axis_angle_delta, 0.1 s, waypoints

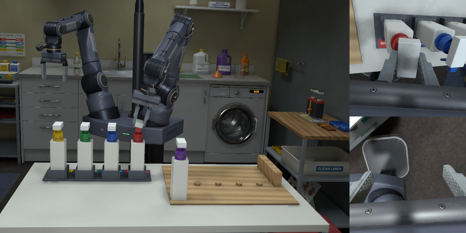R 307 -259 356, 0 0 -100, 0 -100 0, 110. L 430 264 240, 12 -21 -97, 47 -85 24, 30. Base. Camera 1867 1034 635, -90 -38 -22, -40 91 5

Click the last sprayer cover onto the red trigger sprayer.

right position: 0.0 0.0 0.0
left position: 0.2 -0.4 -0.5; rotation: 0.88 0.48 0.00 13.1; gripper: 0.0
base: 0.0 0.0 0.0
